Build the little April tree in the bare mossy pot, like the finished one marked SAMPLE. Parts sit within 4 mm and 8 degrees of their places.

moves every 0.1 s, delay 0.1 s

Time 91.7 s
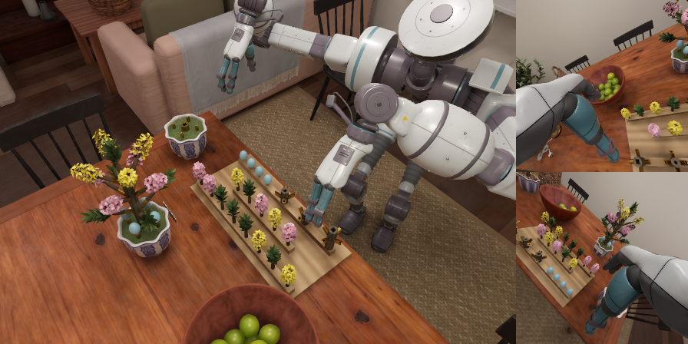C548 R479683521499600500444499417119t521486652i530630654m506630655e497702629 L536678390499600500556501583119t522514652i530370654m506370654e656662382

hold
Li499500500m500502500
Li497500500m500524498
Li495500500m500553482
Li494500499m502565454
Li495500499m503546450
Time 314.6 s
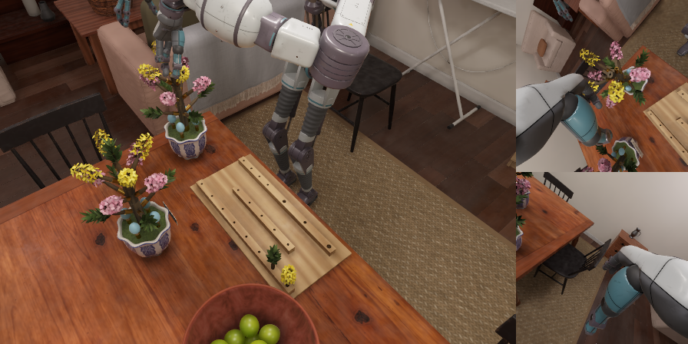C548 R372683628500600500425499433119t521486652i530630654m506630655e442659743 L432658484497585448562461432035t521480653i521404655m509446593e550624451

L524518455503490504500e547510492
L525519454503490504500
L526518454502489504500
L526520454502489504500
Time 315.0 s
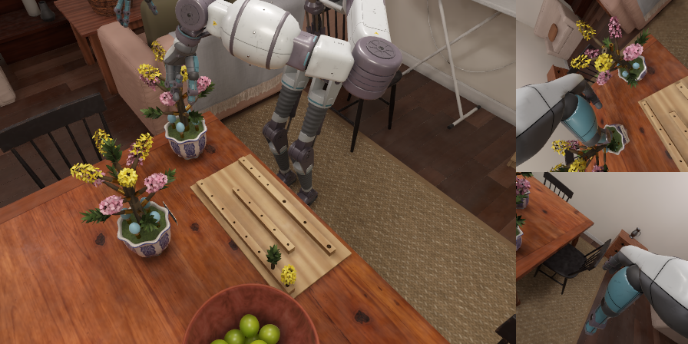C548 R371683628500600500425499433119t521486652i530630654m506630655e442659743 L443665465500587451575468442035t521480653i521404655m509446593e569629448

L525520454503489504500
L525521454503489504500e539506502
L526521455503489504500e538504503
L526521455503489504500e535505504
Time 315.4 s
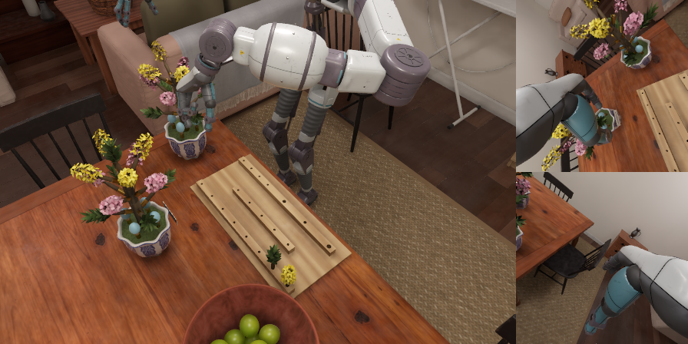C548 R371683628500600500425499433119t521486652i530630654m506630655e442659743 L455674446502589455585474454035t521480653i521404655m509446593e586632449

L527523456503489503500e532507504
L526521456502489504500e531505505
L526523456502489504500e529505506
L527522456502489504500e527504506
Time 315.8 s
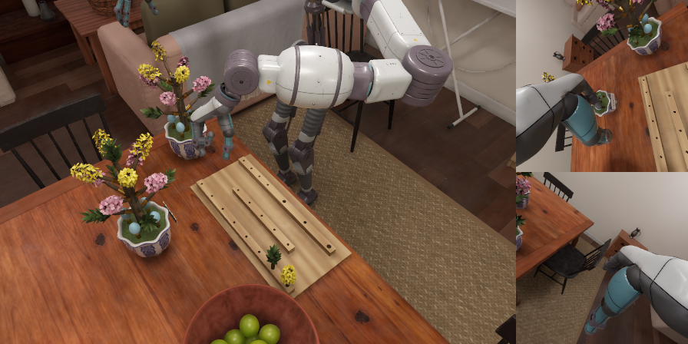C548 R371683628500600500425499433119t521486652i530630654m506630655e442659743 L467684427504591459593481467035t521480653i521404655m509446593e599635452

L528524457502490504500e524504506
L528525458502490504500e522504506
L527523457502490504500e519503506
L528525458502490503500e516503505
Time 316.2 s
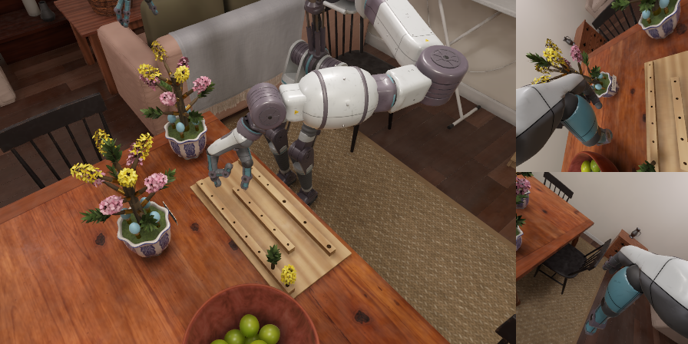C548 R371683628499600500425499433119t521486652i530630654m506630655e442659744 L479694409505593463597487481035t521480653i521404655m509446593e608637454

L528526459502491503500
L529526460502491504500
L530526460502491504500
L531527462502491503500
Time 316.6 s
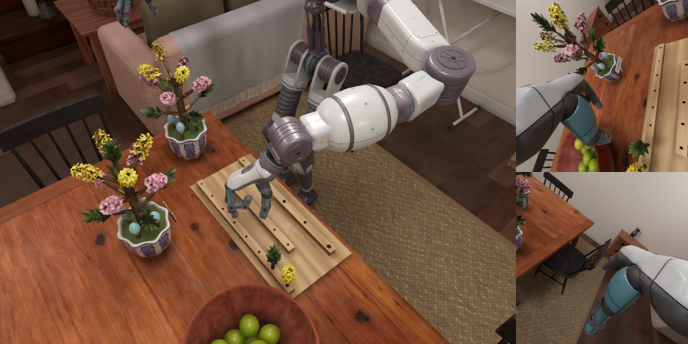C548 R371683628500600500425499433119t521486652i530630654m506630655e442659743 L491705392505595468600493495035t521480653i521404655m509446593e614639456

L531530464501492503500
L532531466501492503500
L533532471501492502500e507504503
L532531477501493502500e507503503
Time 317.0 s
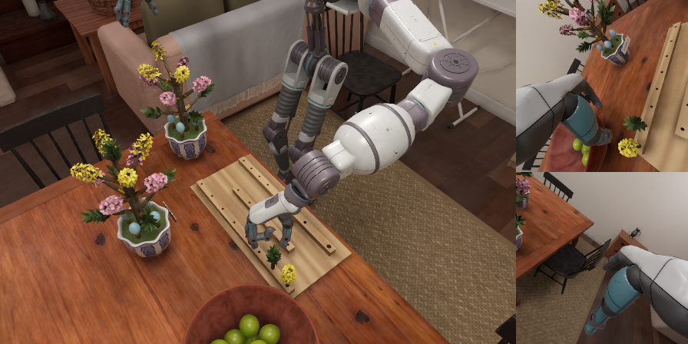C548 R371683628500600500425499433119t521486652i530630654m506630655e442659743 L505717377504596471600497507035t521480653i521404655m509446593e617642458

L526527487501495502500
L519520496500497501500
L510511500
L503503500500499500500
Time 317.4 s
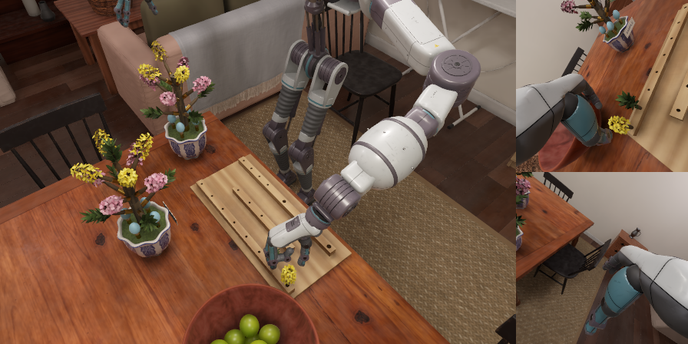C548 R372683628500600500425499433119t521486652i530630654m506630655e442659743 L515728372504596473599499513035t521480653i521404655m509446593e620643459

L500500500
hold
L500503500
L501511500500500501500
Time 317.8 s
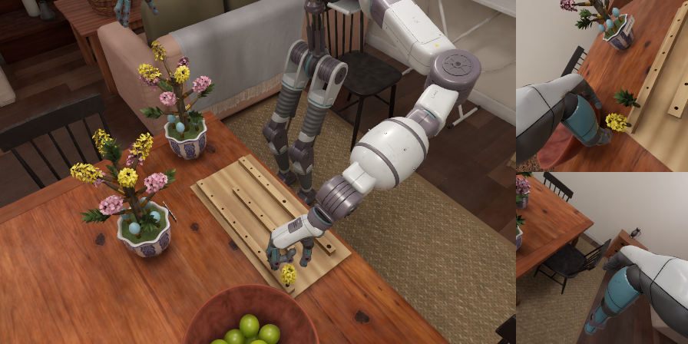C548 R371683628500600500425500433119t521486652i530630654m506630655e442659743 L516728372505596473599499514035t521480653i521404655m509446593e620643459

L501519501500501502500
L501523501
L500523500500500501500
L500520500
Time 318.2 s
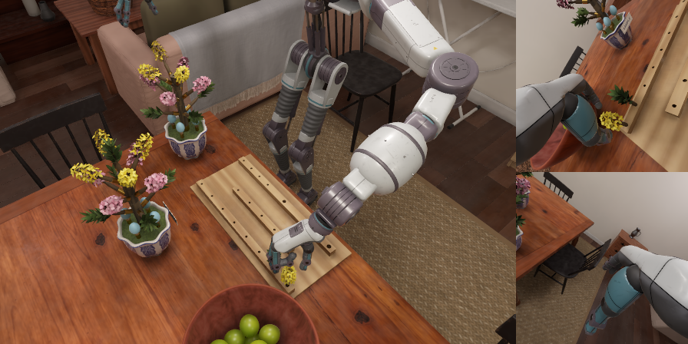C548 R372683628500600500425500433119t521486652i530630654m506630655e442659743 L516736373503596473599501513035t521480653i521404655m509446593e618647459

L500516501
L500508500
hold
hold
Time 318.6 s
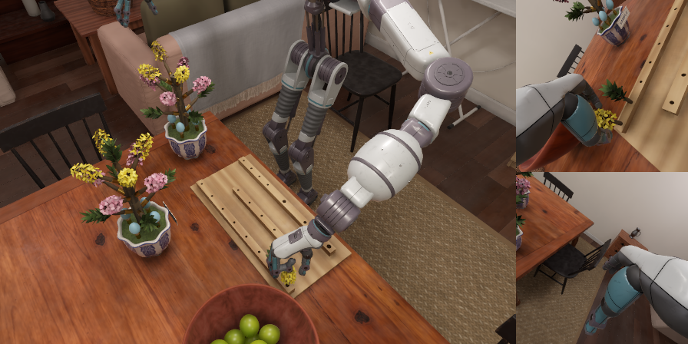C548 R371683628500600500425500433119t521486652i530630654m506630655e442659743 L516741373502596473599501513035t521480653i521404655m509446593e617649460

Lt500498500i500502500
Lt500495500i500505500
hold
Lt501496500i501505500
Lt501496500i501505500
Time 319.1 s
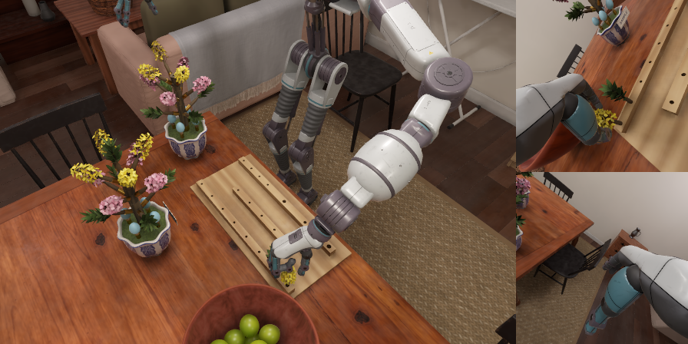C548 R371683628500600500425500433119t521486652i530630654m506630655e442659743 L516741373502596473599501513028t521476653i522408655m509446593e617649460

Lt500496500i501505500
Lt500496500i501505500
Lt500499500i500502500
Lt500496499i500504499m500500497
Lm500501496
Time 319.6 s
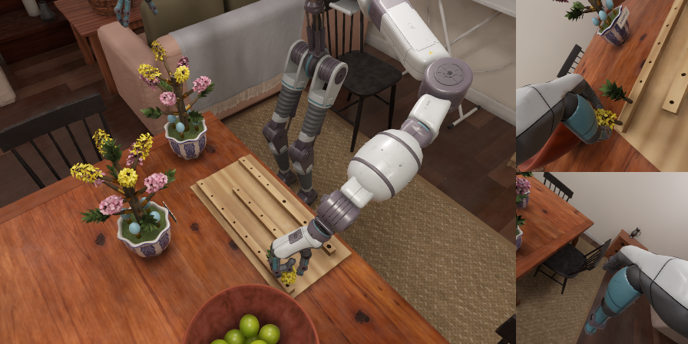C548 R371683628500600500425500433119t521486652i530630654m506630655e442659743 L516741373502596473599501513024t522473654i523412655m509446593e617649460

Lt500494499i500506499m500501496
Lm500500496
Lm500500496
Lm500500497
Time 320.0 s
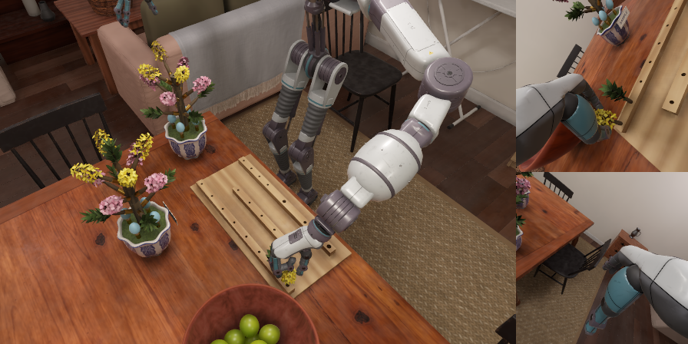C548 R371683628500600500425500433119t521486652i530630654m506630655e442659743 L516741373502596473599501513022t522472653i522413655m509447587e617649460

Lm500499497
L500498500
L500486500
L500473501500501500500
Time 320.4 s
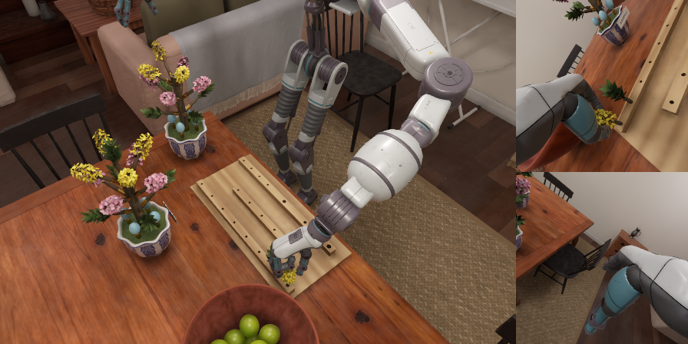C548 R371683628500600500425500433119t521486652i530630654m506630655e442659743 L516741373502596473599501513022t522472653i522414655m509446584e618648460

L499460502499504500500e510481500
L498453506498507500500
L497448511497510499500
L495448516496512499500
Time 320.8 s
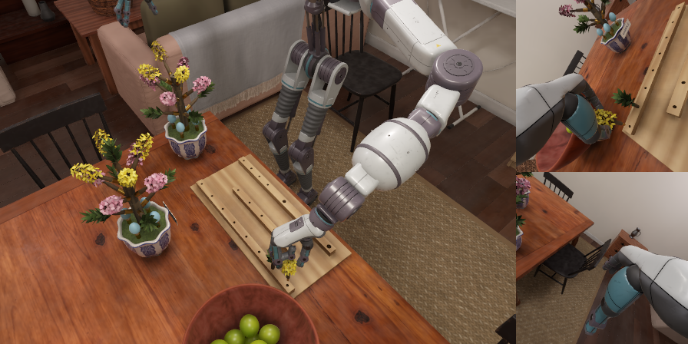C548 R371683628500600500425500433119t521486652i530630654m506630655e442659743 L515723374501595470600501506022t522472653i522414655m509446584e623640460

L493449522496513500500
L490450527496514500500
L488454532495515499500
L486458537495515499500
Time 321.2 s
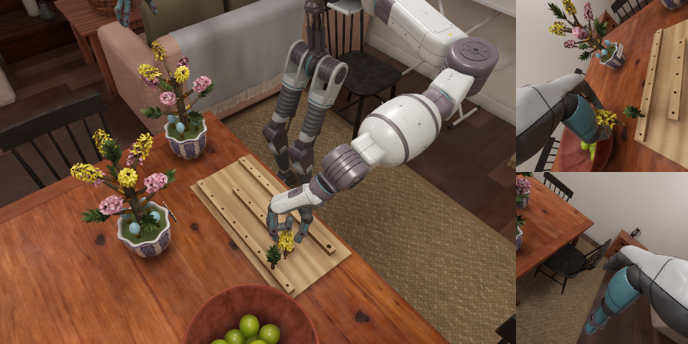C548 R372683628500600500425500433119t521486652i530630654m506630655e442659743 L512702384495593464599500487021t522472653i522414655m509446584e629634462

L485461540495516499500
L485464542496517499500
L484468544495517500500
L482470546495517500500
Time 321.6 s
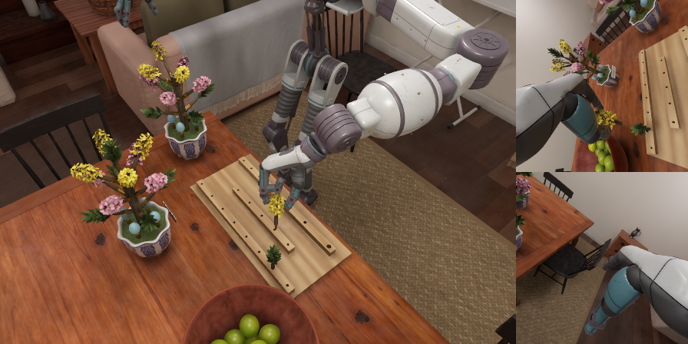C548 R371683628500600500425500433119t521486652i530630654m506630655e442659743 L505685401488590458593496464021t522471653i522414655m509446584e633630464

L482473548495518499500e499493499
L481475548495518499500
L481478549494518499500
L481480550494518499500
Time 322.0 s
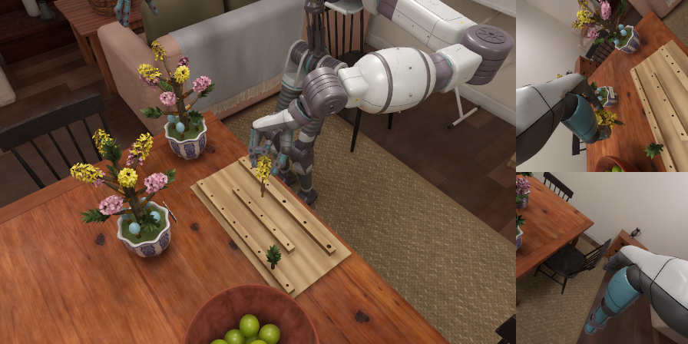C548 R371683628500600500425500433119t521486652i530630654m506630655e442659743 L496674421477586454581491442021t522471653i522414655m509446584e633628464

L480481550495518500500
L480483551495519500500
L480485551494519499500
L480486551494519499500e481501491
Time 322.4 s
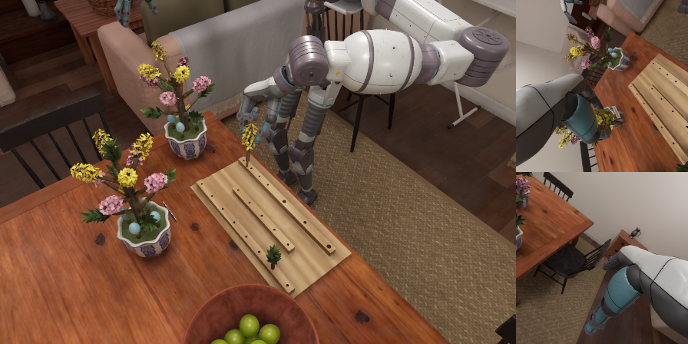C548 R372683628500600500425500433119t521486652i530630654m506630655e442659743 L488666442466582454563483424021t522471653i522414655m509446584e627629461

L479486551494518499500
L479487551494518499500
L479491552495518499500
L479491551495518499500
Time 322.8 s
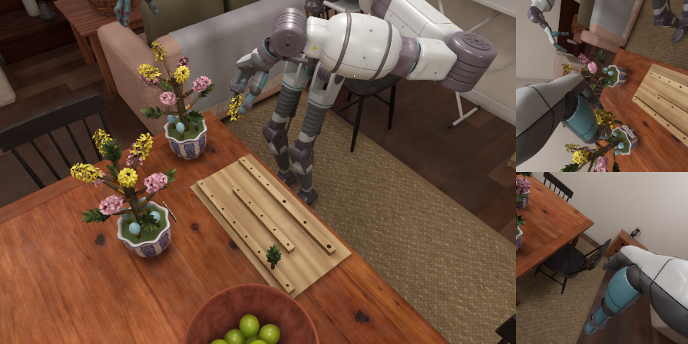C548 R372683628500600500425500433119t521486652i530630654m506630655e442659743 L478660464455578456541474412021t522471653i522414655m509446584e616631456

L479491551494517499500e463502488
L479492551494517500500e460501489
L479494551495517500500e456502490
L479496551495516499500e452503491
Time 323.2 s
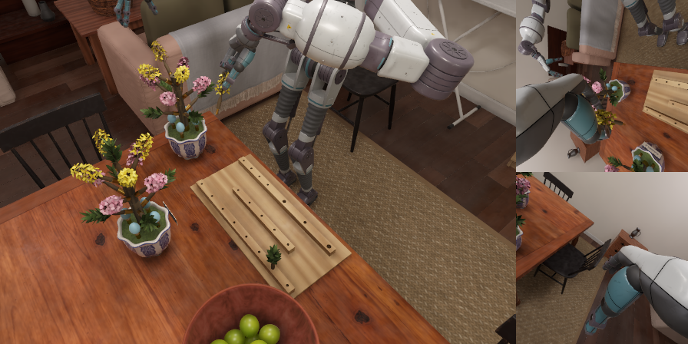C548 R371683628500600500425500433119t521486652i530630654m506630655e442659743 L468657486445575462517466408021t522471653i522414655m509446584e599632451

L478495551495515499500e448501493
L477496551495515500500e445500495
L477499551495515500500e443501497
L477500551496514499500e441501500
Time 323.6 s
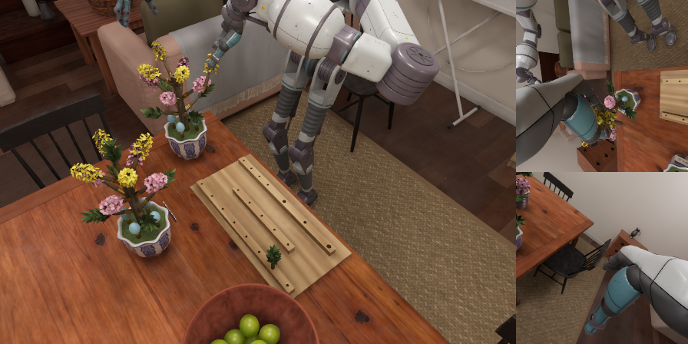C548 R371683628500600500425500433119t521486652i530630654m506630655e442659743 L458655508439573469496458409021t522471653i522414655m509446584e576632449

L477499550496513500500e441498504
L477502547496512500500
L480506539497509500500
L484505529498507500500
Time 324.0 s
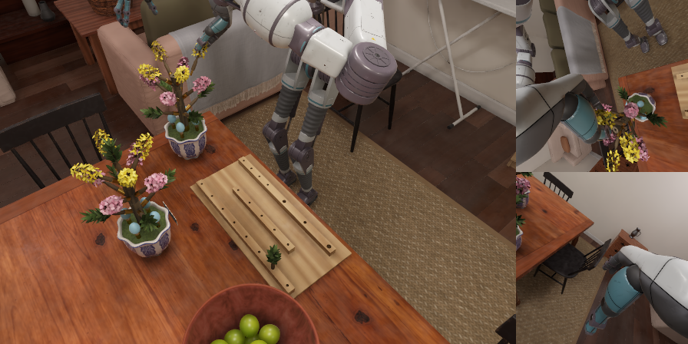C548 R371683628500600500425500433119t521486652i530630654m506630655e442659743 L447656529434571476479453414021t522471653i522414655m509446584e552632451

L489506516499505500500
L493505507
hold
hold
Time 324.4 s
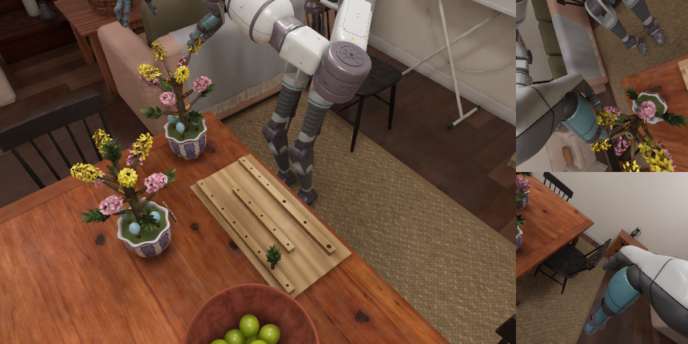C548 R371683628500600500425500433119t521486652i530630654m506630655e442659743 L443658535433571479475451416021t522471653i522414655m509446584e545633452

L500500500
hold
hold
hold
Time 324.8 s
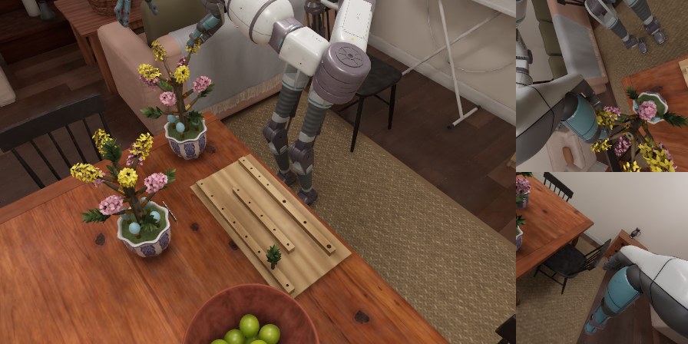C548 R371683628500600500425500433119t521486652i530630654m506630655e442659743 L443658535433571479475452416021t522471653i522414655m509446584e545633452

L499503498500500501500
L498505497
L498506497
L498505497500501500500
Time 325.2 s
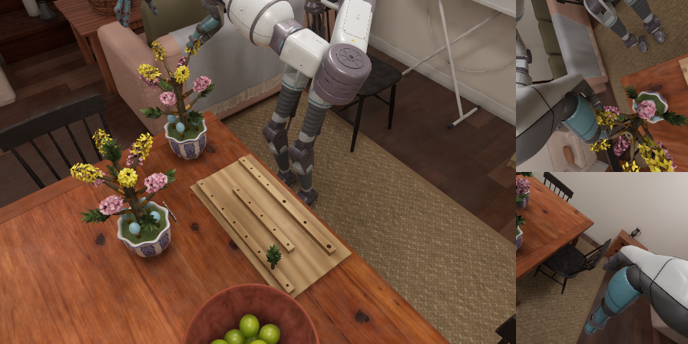C548 R372683628500600500425500433119t521486652i530630654m506630655e442659743 L442660534432571479475451416021t522471653i522414655m509446584e546634452

L497505498
L497505498500500500500
L497506498
L496508497
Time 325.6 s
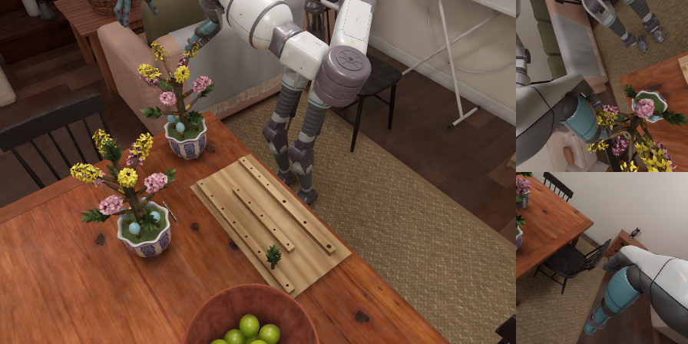C548 R371683628500600500425500433119t521486652i530630654m506630655e442659743 L441662533432571479475451416021t522471653i522414655m509446584e546636452

L495508497
L495508497
L497505498
hold
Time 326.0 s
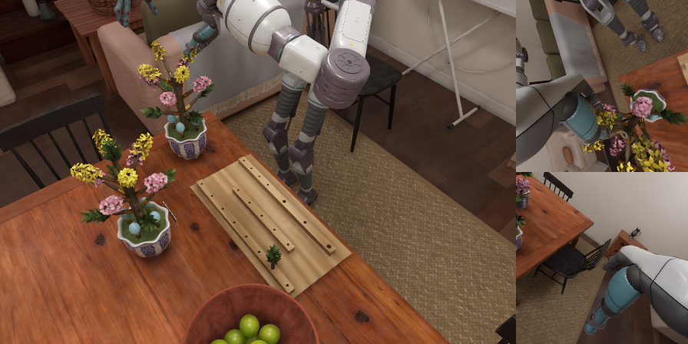C548 R371683628500600500425500433119t521486652i530630654m506630655e442659743 L439665532432571479475451416021t521471653i522414655m509446584e546638452

hold
hold
hold
Lt501497500i500503500
Lt500499500i500501500
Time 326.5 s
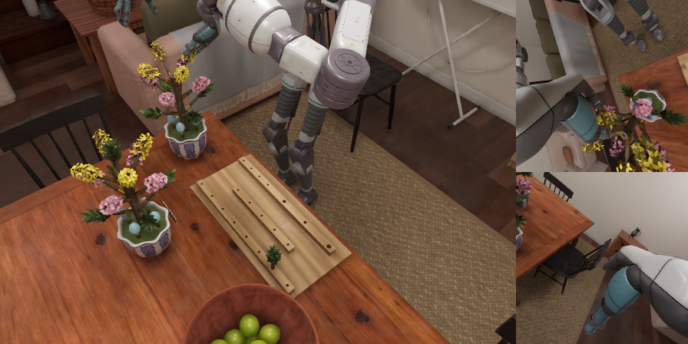C548 R371683628500600500425500433119t521486652i530630654m506630655e442659743 L439665532432570479475451416021t521471653i522414655m509446584e546638452

Lt500501500i500499500
hold
Lt500501500i500499500
Lt500501500i500499500
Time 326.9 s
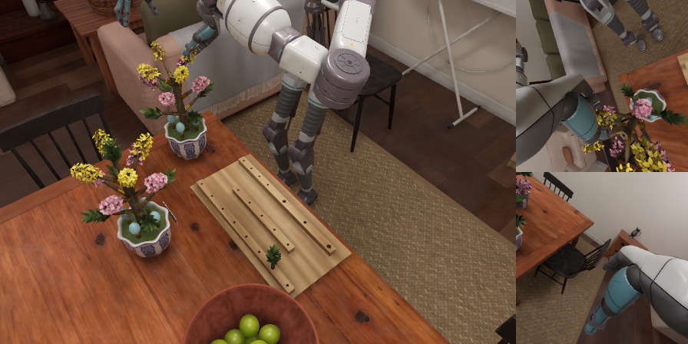C548 R371683628500600500425500433119t521486652i530630654m506630655e442659743 L439665532432571479475451416023t521473653i522413655m509446584e546638452

Lt500504500i499497500
Li499497500
Li500497500m500500501
Lt500501500m500500502
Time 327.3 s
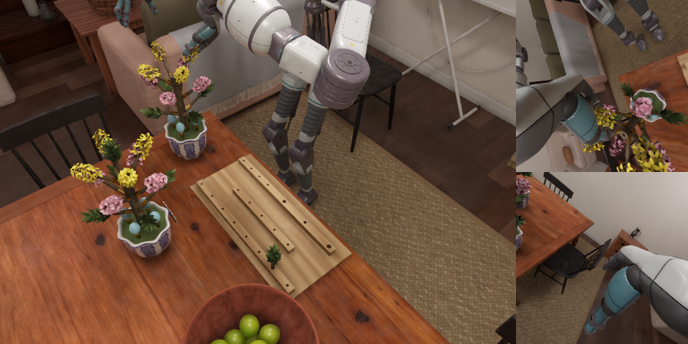C548 R371683628500600500425500433119t521486652i530630654m506630655e442659743 L439665532432571479475451416028t521476653i522410655m509446584e546638452

Lm500500505
Lm500500506
L502497501t500501500i499499500m500500506
L509486504500499500500t500504500i499495500
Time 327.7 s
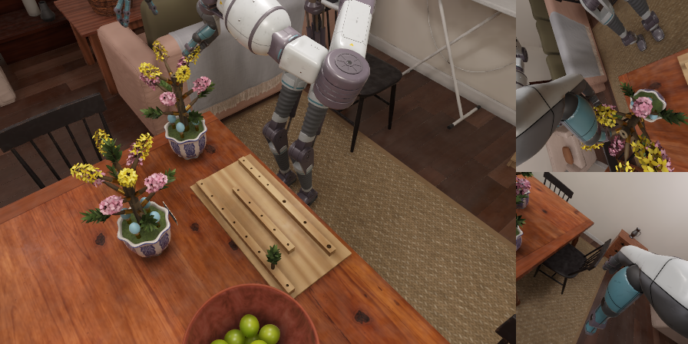C548 R371683628500600500425500433119t521486652i530630654m506630655e442659743 L439665532432571479475451416029t521476653i522408655m509446589e546637452

L517478503501498500500e508484497
L526482487502496499500m499500501
L531492469504493498500
L531503455505491498500
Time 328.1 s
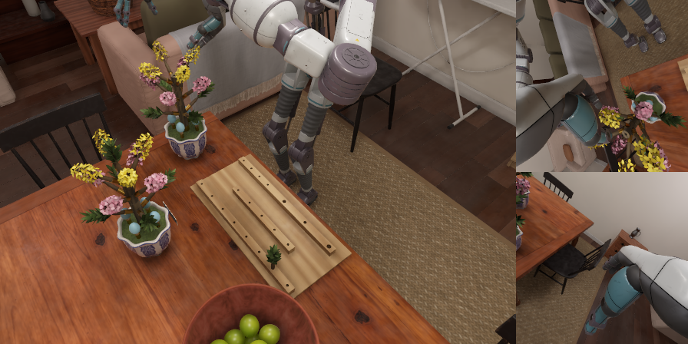C548 R371683628500600500425499433119t521486652i530630654m506630655e442659743 L447658529434571477478453414035t521480653i521404655m508446592e558633450

L527510450505490498500
L523515449505489498500e560504499
L521517451505489498500e557502502
L520518452505488498500e553502504
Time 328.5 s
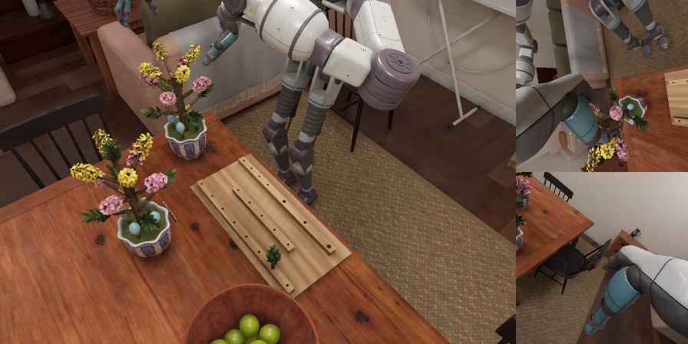C548 R372683628499600500425499433119t521486652i530630654m506630655e442659743 L459663508439575474491460409035t521480653i521404655m508446592e583635449

L520520451506488497500e548503506
L519519450506487497500e544501507
L519519450506487498500e540500508
L518522450506487498500e536500508
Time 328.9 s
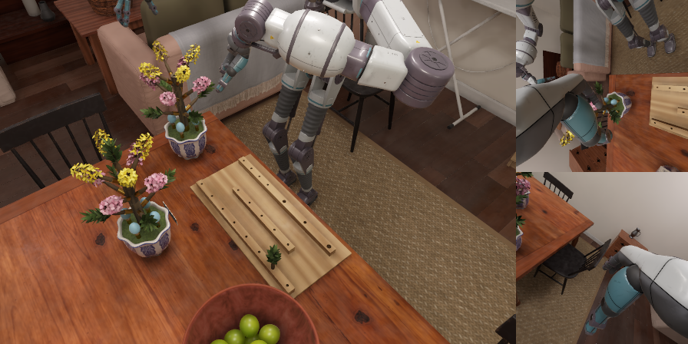C548 R371683628499600500425499433119t521486652i530630654m506630655e442659744 L468671487447579470506469405035t521480653i521404655m508446592e603636453

L518522450506486498500e532499509
L517520451506486498500e528499509
L517522451506486497500e523499507
L517523451506486497500e519499506
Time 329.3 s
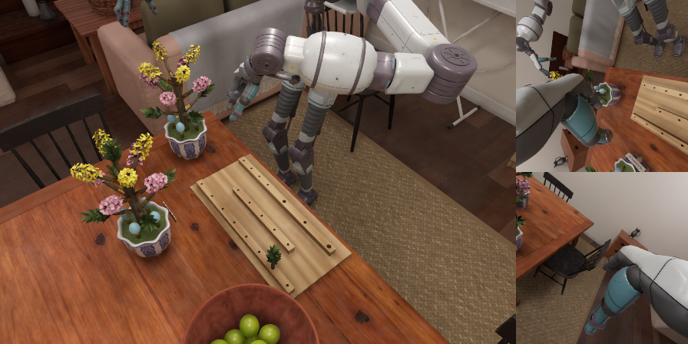C548 R371683628499600500425499433119t521486652i530630654m506630655e442659743 L477680466455584469525478406035t521480653i521403655m508446592e615636456

L516522450506486498500
L516522450506486498500
L517525451506486497500
L516525451505487497500
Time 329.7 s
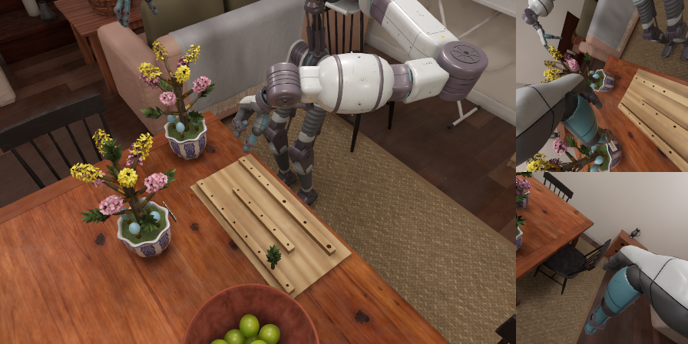C548 R371683628500600500425499433119t521486652i530630654m506630655e442659743 L485690445465589469543486411035t521480653i521403655m508446592e620637458

L515524451505487498500
L515525451505487498500e499502500
L515524451505487498500
L515525451505487498500
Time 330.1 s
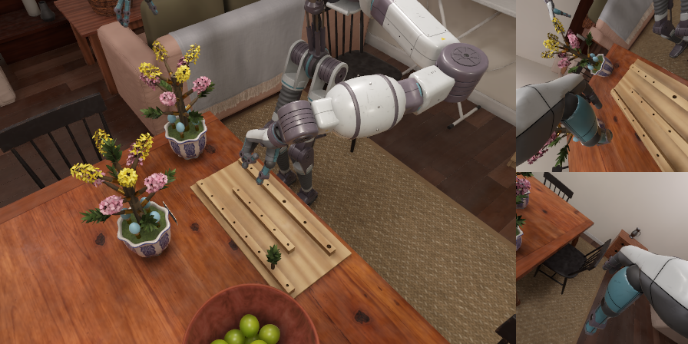C548 R371683628500600500425499433119t521486652i530630654m506630655e442659743 L492701424473592472559492419035t521480653i521403655m508446592e620638459

L515527451505488498500
L515528451504489498500
L514527452504490498500
L513529455503490498500e483510496
